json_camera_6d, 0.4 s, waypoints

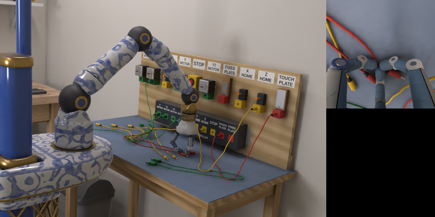R 93 192 1775, -8 97 22, 97 12 -19, 5, tips 0 -16 132, 8 3 133, -7 3 133. Base. Camera 582, 7 -97 -23
{"arm": {"position": [0.093, 0.192, 1.775], "rotation": [0.210, -0.203, 0.957, 0.975, 0.119, -0.188], "gripper": 0.005, "thumb": [0.000, -0.016, 0.132], "index": [0.008, 0.003, 0.133], "middle": [-0.007, 0.003, 0.133]}, "base": [0.000, 0.000, 0.000]}

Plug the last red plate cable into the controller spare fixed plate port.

{"arm": {"position": [0.095, 0.168, 1.769], "rotation": [0.211, -0.200, 0.957, 0.975, 0.116, -0.191], "gripper": 0.000, "thumb": [0.000, -0.014, 0.131], "index": [0.002, 0.000, 0.129], "middle": [-0.001, 0.000, 0.129]}, "base": [0.000, 0.000, 0.000]}
